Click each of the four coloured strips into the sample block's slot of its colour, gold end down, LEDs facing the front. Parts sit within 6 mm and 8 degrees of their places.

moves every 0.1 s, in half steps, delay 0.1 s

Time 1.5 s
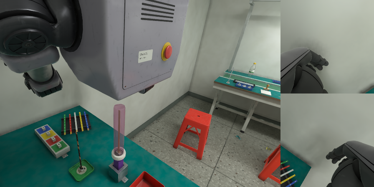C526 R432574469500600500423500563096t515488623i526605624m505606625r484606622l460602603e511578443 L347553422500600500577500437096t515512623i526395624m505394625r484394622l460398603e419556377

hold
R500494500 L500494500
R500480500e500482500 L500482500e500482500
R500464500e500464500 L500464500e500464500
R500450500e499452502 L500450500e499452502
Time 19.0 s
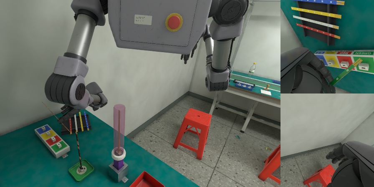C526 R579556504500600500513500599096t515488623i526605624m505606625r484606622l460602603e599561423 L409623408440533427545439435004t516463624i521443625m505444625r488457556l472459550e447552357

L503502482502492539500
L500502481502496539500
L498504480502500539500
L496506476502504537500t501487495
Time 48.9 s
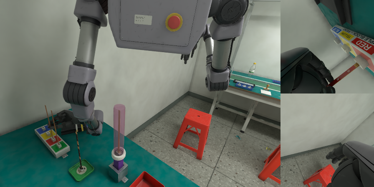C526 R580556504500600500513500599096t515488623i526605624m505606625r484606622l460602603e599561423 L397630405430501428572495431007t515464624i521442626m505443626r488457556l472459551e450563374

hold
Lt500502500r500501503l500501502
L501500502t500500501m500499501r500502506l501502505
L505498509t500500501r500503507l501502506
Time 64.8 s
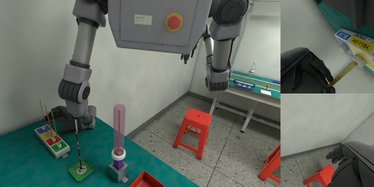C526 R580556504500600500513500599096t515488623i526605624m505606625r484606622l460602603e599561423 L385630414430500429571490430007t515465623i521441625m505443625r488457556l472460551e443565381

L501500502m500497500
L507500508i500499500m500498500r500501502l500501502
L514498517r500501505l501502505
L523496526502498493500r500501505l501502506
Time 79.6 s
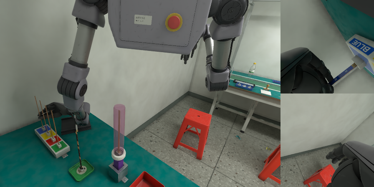C526 R579556504500600500513500599096t515488623i526605624m505606625r484606622l460602603e599561423 L374631424431501428572494431002t514460623i521442625m505443625r488457555l472460551e437566392

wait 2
Lt506473487i499516493m500514493
Lt502490497i500506498m500505498
Lt499500500i500499500m500499500
Lt499500500
Lt499500499i500499500m500499500
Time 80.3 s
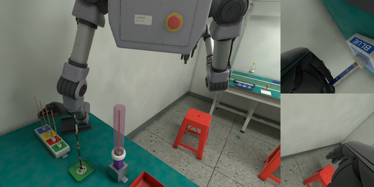C526 R580556504500600500513500599096t515488623i526605624m505606625r484606622l460602603e599561423 L373630424431501428572494431005t515462624i521442625m505443625r488457555l472460551e436566391

Lt500500499i500499500m500499500
Lt500502499i500497500m500497500
hold
L501500502
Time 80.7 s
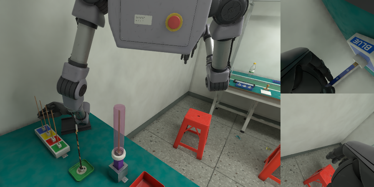C526 R579556504500600500513500599096t515488623i526605624m505606625r484606622l460602603e599561423 L373630424431501428572494431010t515464623i522439625m505440625r488457555l472460551e436566391

L507500508t500506500i500496500m500496500r500501503l500501503
L514500517t500509501i501492500m500492500r500502506l501502505
L527496531t500512501i501489500m500489500r500502508l501502506
L535490543t500512501i501488500m500488500r500502506l500501505
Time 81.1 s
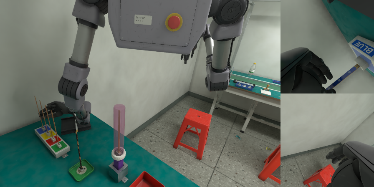C526 R579556504500600500513500599096t515488623i526605624m505606625r484606622l460602603e599561423 L375630426431501428572494431023t515471624i522433625m505433625r488459560l473461555e437566392

L546482557t500512500i501489500m500489500r500501504l500501503
L548476558t500509500r500500503l500500502
L540476550i500497500
L525482530l500500501
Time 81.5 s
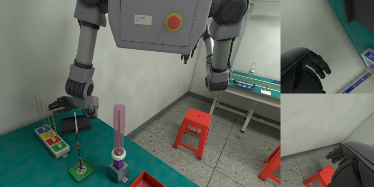C526 R580556504500600500513500599096t515488623i526605624m505606625r484606622l460602603e599561423 L385626439431501428572494431049t515485624i523420625m505421625r489460566l473462559e443569398

L511490513
hold
hold
hold
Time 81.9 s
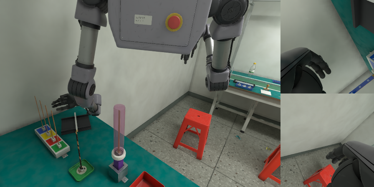C526 R579556504500600500513500599096t515488623i526605624m505606625r484606622l460602603e599561423 L387624440431501428572494431050t515485624i523420625m505421625r489460566l473462560e443569398

hold
hold
hold
hold
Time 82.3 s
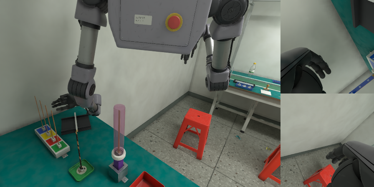C526 R579556504500600500513500599096t515488623i526605624m505606625r484606622l460602603e599561423 L387624440431501428572494431050t515485624i523420625m505421625r489460566l473462560e443569398

hold
hold
hold
hold
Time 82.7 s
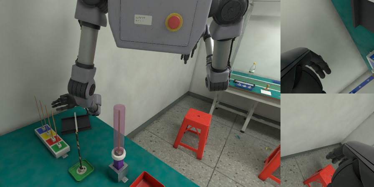C526 R579556504500600500513500599096t515488623i526605624m505606625r484606622l460602603e599561423 L387624440431501428572494431050t515485624i523420625m505421625r489460566l473462560e443569398

done
